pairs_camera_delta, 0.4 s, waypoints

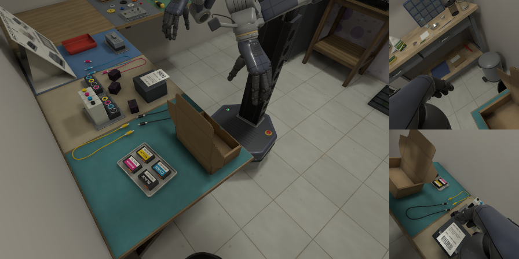R -59 -410 945, 2 71 70, -50 61 -61, 96, tips 15 -12 123, 21 106 124, 4 106 125, -13 107 122, -28 104 102. L 144 -121 671, -12 64 76, -57 -67 48, 96, tips 15 12 123, 21 -106 124, 4 -106 125, -13 -107 122, -28 -104 102. Base. Camera 1562, 1 -62 -78

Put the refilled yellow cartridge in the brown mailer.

R: position x=+0 y=+0 z=+0 rotation rx=+0.0 ry=+0.0 rz=+0.1 | L: position x=-1 y=+0 z=+0 rotation rx=-0.1 ry=+0.0 rz=+0.0 | base forward=+86 left=+71 turn_left=+2.9
